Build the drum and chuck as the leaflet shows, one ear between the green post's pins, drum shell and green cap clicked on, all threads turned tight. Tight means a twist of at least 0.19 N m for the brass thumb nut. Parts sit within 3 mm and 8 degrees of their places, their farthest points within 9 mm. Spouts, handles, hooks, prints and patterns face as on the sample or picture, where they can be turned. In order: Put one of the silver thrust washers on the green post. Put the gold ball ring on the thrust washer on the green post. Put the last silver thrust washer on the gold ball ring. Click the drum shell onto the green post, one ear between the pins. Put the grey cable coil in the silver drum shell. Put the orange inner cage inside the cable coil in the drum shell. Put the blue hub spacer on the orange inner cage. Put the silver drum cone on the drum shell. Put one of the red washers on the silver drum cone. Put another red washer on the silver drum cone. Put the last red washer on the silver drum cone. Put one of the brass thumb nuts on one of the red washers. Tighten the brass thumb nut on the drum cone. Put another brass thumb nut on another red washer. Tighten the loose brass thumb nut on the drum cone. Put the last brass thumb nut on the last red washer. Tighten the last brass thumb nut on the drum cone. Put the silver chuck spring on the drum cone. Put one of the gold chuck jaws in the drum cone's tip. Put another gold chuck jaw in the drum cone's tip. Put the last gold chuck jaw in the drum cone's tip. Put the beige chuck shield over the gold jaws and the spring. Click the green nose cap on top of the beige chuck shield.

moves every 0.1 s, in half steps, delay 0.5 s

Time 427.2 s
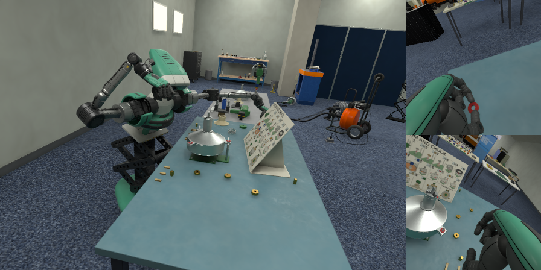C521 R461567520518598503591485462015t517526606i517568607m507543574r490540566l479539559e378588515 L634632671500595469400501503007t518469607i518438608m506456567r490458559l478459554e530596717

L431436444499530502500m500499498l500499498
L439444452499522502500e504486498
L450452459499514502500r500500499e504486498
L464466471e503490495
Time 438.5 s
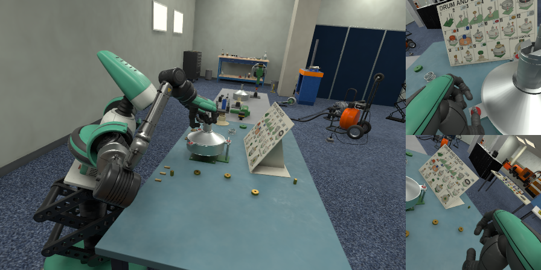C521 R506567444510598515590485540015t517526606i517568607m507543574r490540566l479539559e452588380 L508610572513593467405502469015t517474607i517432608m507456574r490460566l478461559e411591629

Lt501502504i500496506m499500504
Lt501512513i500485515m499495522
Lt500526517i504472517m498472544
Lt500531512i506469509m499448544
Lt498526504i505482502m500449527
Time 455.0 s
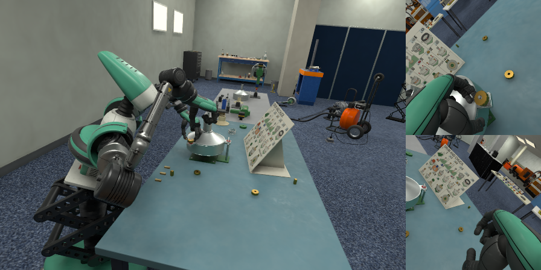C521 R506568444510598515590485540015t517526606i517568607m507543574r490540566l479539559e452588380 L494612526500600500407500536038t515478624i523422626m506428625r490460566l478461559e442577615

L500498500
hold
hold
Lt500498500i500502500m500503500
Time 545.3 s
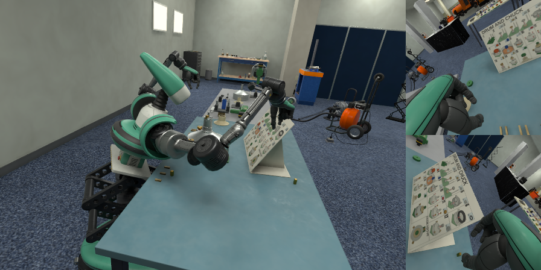C521 R585573488510599511568485572022t515521624i515570626m506544575r490540566l479539560e514583428 L494567631516598492402515485011t515472625i515434625m507457574r490460566l479461560e413588658

R563576499490480493500t500500501i499504501m500500501
R544588498489480495500r500500501l500500501
R527596499489480495500
R512600501489480495500i500501500
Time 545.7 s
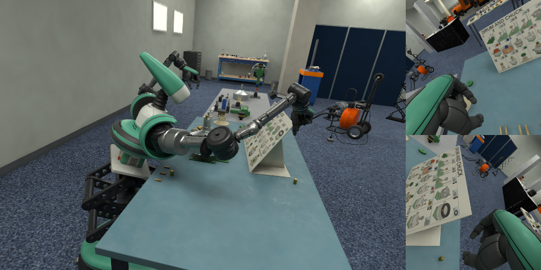C521 R607578487513599507555487582015t515524624i515565625m506544574r490540566l479539560e524579441 L494567631516598492402515485011t515472625i515434625m507457574r490460566l479461560e413588658

R503602499491480496500e495538479
R498600499491482496500
R497594498492486497500
R497580501497492498500
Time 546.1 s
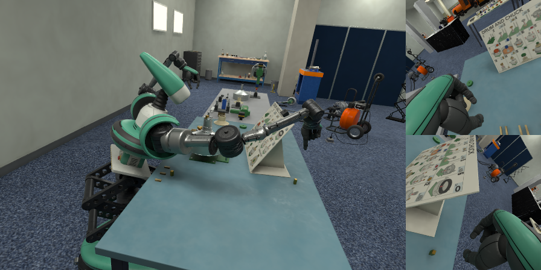C521 R622596487517599501540493591012t515528625i515566626m506544575r490541566l478539560e532582452 L494567631516598492402515485011t515472625i515434625m507457574r490460566l479461560e413588658

R497562501498496499500
R497540501
R498524499
R500510500
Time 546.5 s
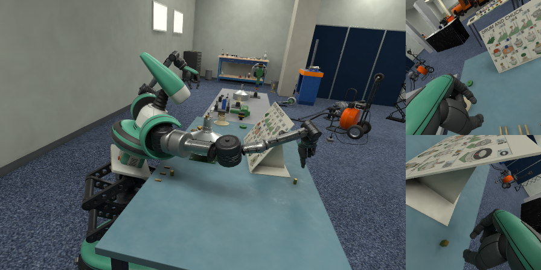C521 R623618486520598496526499596012t515528625i515566625m506544575r490540566l478539560e532590449 L494567631516598492402515485011t515472625i515434625m507457574r490460566l479461560e413588658

hold
hold
hold
R497504505500502500500
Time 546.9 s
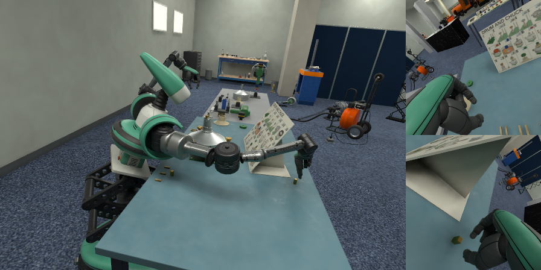C521 R622630486520598495523500597012t515528625i515566625m506544575r490540566l478539560e531596447 L494567631516598492402515485011t515472625i515434625m507457574r490460566l479461560e413588658

R494512513500504500500
R494524513500506500500
R495532511
R497528505500502500500
R499518502t500505500i500497500
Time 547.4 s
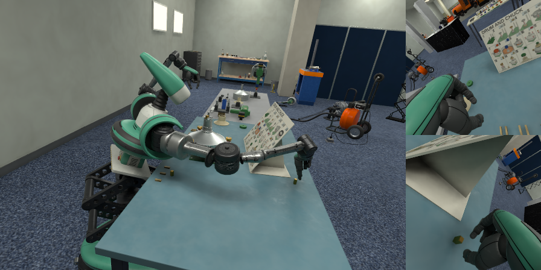C521 R622631487520598495524500597012t515528625i515566625m506544575r490540566l478539560e531597446 L494567631516598492402515485011t515472625i515434625m507457574r490460566l479461560e413588658

R500508500t500507500i500495500
Ri500495500
R499500502t500506500i501494500
Rt500506499i501495500
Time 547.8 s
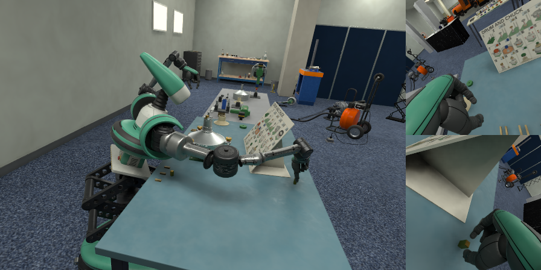C521 R621637489520598495527500596012t515528625i515566625m506544575r490540566l478539560e530599445 L494567631516598492402515485011t515472625i515434625m507457574r490460566l479461560e413588658

Rt500506499i501494500
Rt500504498i500496498l501500499
Rt501508497i501492497m500500498r500500498l501500498
Rt501512496i502488495m500500497r500500497l501500497
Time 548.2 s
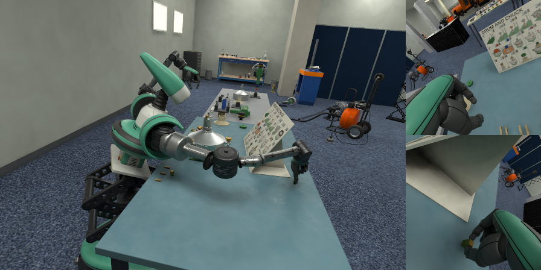C521 R621638489520598494527500596004t515534625i515561626m506544574r490540566l478539560e529600444 L494567631516598492402515485011t515472625i515434625m507457574r490460566l479461560e413588658

Ri502489496
Rm500500497r500500497l501500497
R500496500m500500497r500500497
R498486499m500500497l500500498
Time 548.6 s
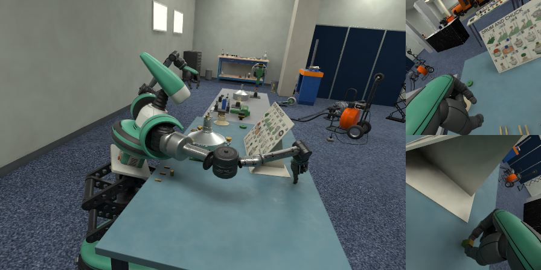C521 R621638489520598494527500596001t515536625i516559626m506544574r490540566l479539560e529600444 L494567631516598492402515485011t515472625i515434625m507457574r490460566l479461560e413588658

R498474496m500500497r500500497l500500498e499484497
R491456484
R480442469m500500497r500501497l500501498
R467440449
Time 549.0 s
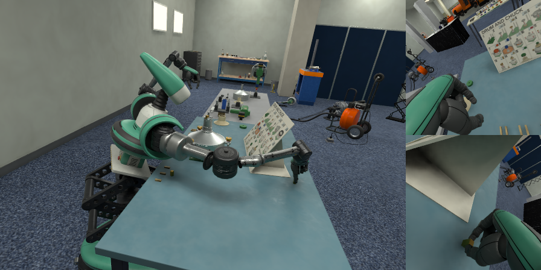C521 R621639489520598494527500596000t515536624i516558625m506544571r490540562l479539556e529600444 L494567631516598492402515485011t515472625i515434625m507457574r490460566l479461560e413588658

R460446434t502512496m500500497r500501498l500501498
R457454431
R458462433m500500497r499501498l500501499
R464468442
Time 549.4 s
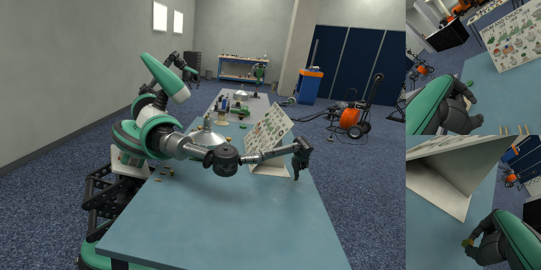C521 R620632487520598494527500596000t515536624i516558625m506544568r490540559l479539554e529597443 L494567632516598492402515485011t515472625i515434625m507457574r490460566l479461560e413588658

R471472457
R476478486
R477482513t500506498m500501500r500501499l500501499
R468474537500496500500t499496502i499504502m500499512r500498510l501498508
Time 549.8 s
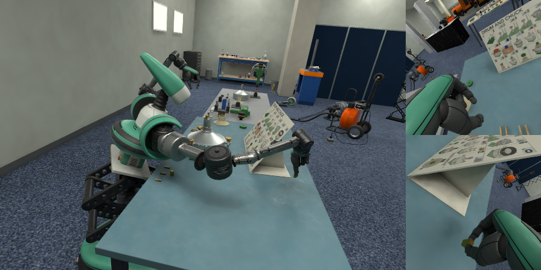C521 R612622476520598495527500596000t515536624i516559625m506544565r490541557l479541552e522595434 L494567631516598492402515485011t515472625i515434625m507457574r490460566l479461560e413588658

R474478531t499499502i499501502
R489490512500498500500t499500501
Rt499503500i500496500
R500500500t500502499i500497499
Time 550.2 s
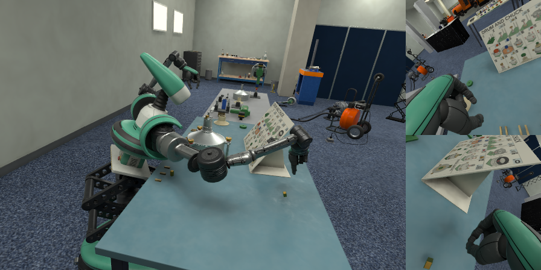C521 R605616467520598495527500596000t516542623i517553624m506544563r490542556l478541551e516594428 L494567631516598492402515485011t515472625i515434625m507457574r490460566l479461560e413588658

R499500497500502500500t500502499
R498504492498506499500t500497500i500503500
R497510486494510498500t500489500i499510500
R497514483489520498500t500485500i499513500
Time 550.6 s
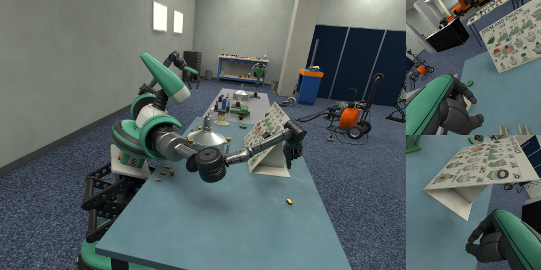C521 R601613472520598495525500597000t515541624i516555626m506543574r490540566l479539559e515594427 L494567631516598492402515485011t515472625i515434625m507457574r490460566l479461560e413588658

R497516483488528497500i499511500
R497514483487532494500t500493500
R497514483486534493500
R498516482486534493500
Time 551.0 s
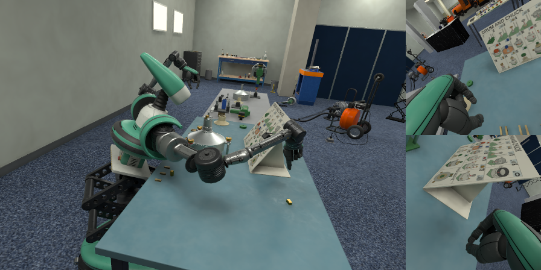C521 R601613471521598494527500596000t515541624i516554625m506543575r490540566l479539559e514594427 L494567631516598492402515485011t515472625i515434625m507457574r490460566l479461560e413588658

R498516482486534493500
R497516483485534490500
R497516483486534488500
R498518484486534488500
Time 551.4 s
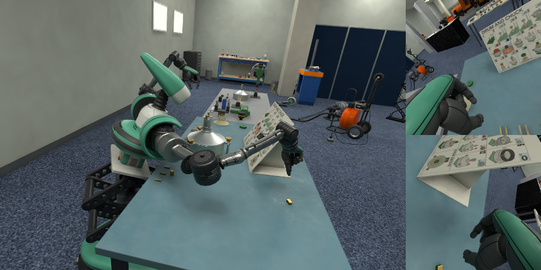C521 R600617467521596480547508588014t515526624i515567625m507543575r490540566l479539559e510595424 L494567631516598492402515485011t515472625i515434625m507457574r490460566l479461560e413588658

R498518484486534488500
R498518484486532488500
R498518484486532486500
R497520486487532484500
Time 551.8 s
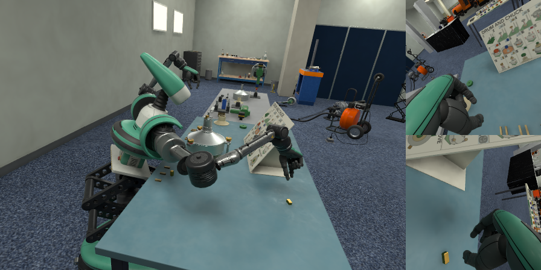C521 R600621462519591464569513571015t515526624i515568625m507543575r490540566l479539559e507595421 L494567631516598492402515485011t515472625i515434625m507457574r490460566l479461560e413588658

R497522486487532484500
R497522486487532484500
R499522487488528485500
R498526489490524486500
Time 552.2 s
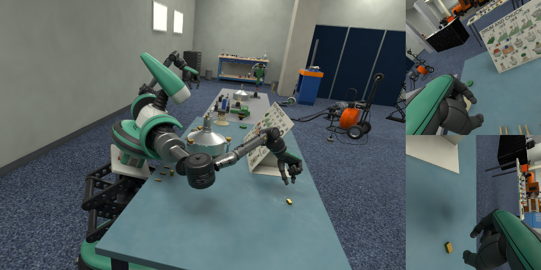C521 R600624459517586452584513553015t515526624i515568625m507543575r490540566l479539559e506596421 L494567631516598492402515485011t515472625i515434625m507457574r490460566l479461560e413588658

R498530492493518488500
R498528496
R498522499498502499500
R498512499
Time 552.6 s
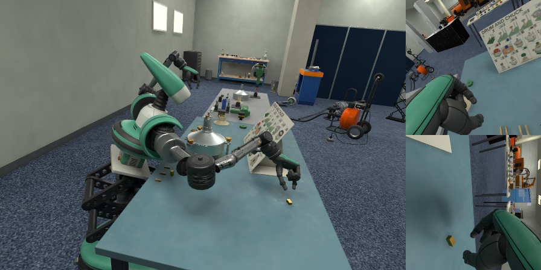C521 R599628455514579440595507531015t515526624i515568625m507543575r490540566l479539559e507597421 L494567631516598492402515485011t515472625i515434625m507457574r490460566l479461560e413588658

hold
hold
R504504501
R510512499
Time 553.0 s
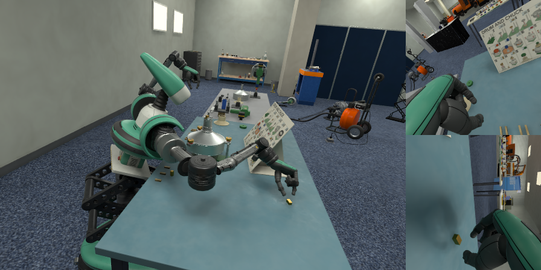C521 R599635453512575435598500518015t515526624i515568625m507543575r490540566l479539559e508599422 L494567631516598492402515485011t515472625i515434625m507457574r490460566l479461560e413588658

R510524499500502500500
R507530500
R504524501
R502516501
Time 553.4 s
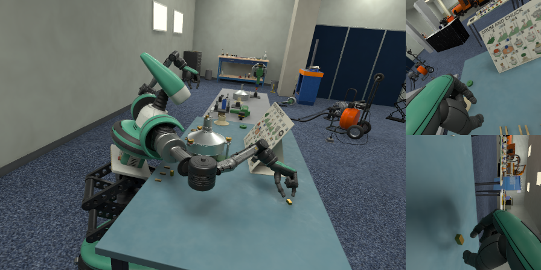C521 R599636453512575434598500518015t515526624i515568625m507543575r490540566l479539559e508599422 L494567631516598492402515485011t515472625i515434625m507457574r490460566l479461560e413588658

hold
hold
Rt500503500i500497500
Rt500505500i500495500
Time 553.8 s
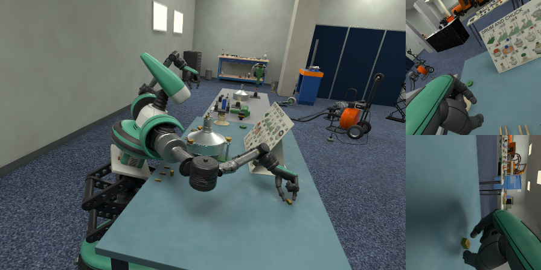C521 R601641453511575434599500517015t515526624i515568625m507543575r490540566l479539559e509600423 L494567631516598492402515485011t515472625i515434625m507457574r490460566l479461560e413588658

Ri500495500
Rt500504500i500495500
Rt500503500i500495500
Rt500503500i501495500
Rt500504500i501494500
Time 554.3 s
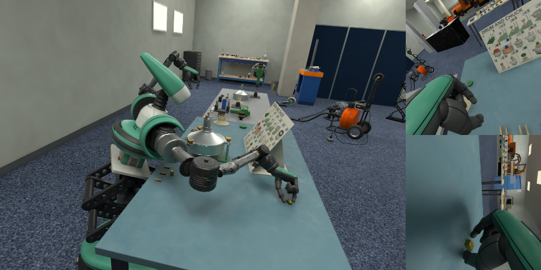C521 R601643453511575434599500517015t515526624i515568625m507543575r490540566l479539559e509600423 L494567631516598492402515485011t515472625i515434625m507457574r490460566l479461560e413588658

Rt500504500i501494500
Rt500501500i500498499
Rt501507498i501493497m500500498r500501499l500500499
Rt501513495i502487494m500500497r500500497l500500497
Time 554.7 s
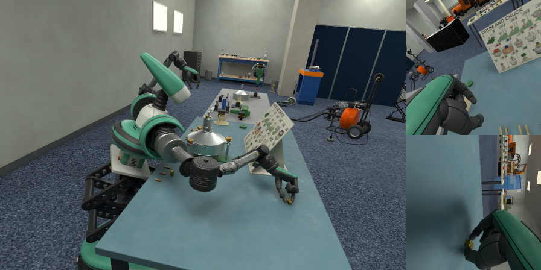C521 R601643453511575434599500517006t515531624i515561626m507543575r490540566l479539559e509600423 L494567631516598492402515485011t515472625i515434625m507457574r490460566l479461560e413588658

Rt502517494i503484494m500500497
Rm500500497r500500497
Ri503484494m500500497r500500497l501501498
Rm500500497l501501498
